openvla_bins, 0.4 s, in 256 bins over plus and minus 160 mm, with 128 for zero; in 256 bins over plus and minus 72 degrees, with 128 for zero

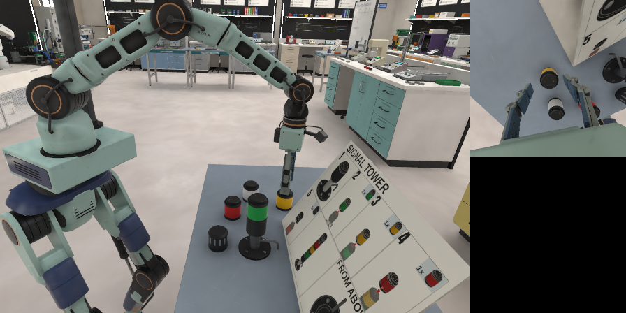R 161 76 862, -2 90 43, -31 40 -86, 76. Base. Camera 524, 3 -90 -43

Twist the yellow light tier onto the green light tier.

125 164 143 128 128 127 122 128 128 128
